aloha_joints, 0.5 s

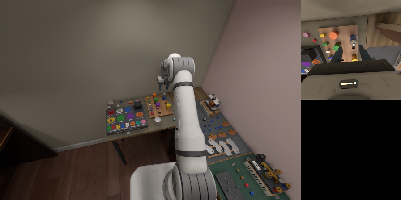R joints 4 57 66 0 57 -12, 744 -53 860, 0 0 -100, 12 -99 0, 53. Torso joints 496. Base. Camera 3 141 1528, 68 -8 -73, -11 -99 0
[0.078, 0.991, 1.157, 0.003, 0.996, -0.202, 0.48, 0.496, 0.000, 0.000, 0.000]

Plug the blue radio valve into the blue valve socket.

[0.094, 1.019, 1.133, -0.001, 0.989, -0.215, 0.48, 0.496, 0.000, 0.000, 0.000]
